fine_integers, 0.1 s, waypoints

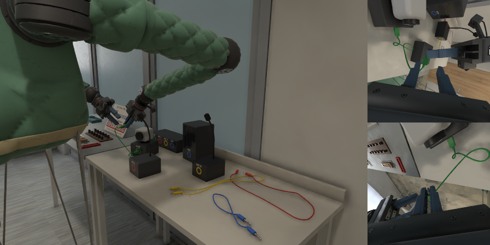R 551 410 200, -28 54 -79, 0 -82 -57, 8. L 517 448 224, 28 -78 -55, -1 -58 82, 37. Base. Camera -88 -784 539, 63 74 -24, 76 -65 0
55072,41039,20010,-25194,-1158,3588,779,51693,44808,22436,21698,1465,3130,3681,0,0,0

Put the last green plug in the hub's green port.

55107,41053,20069,-24672,-2009,6302,2,51641,44884,22434,21720,1424,3140,3681,0,-8,-2
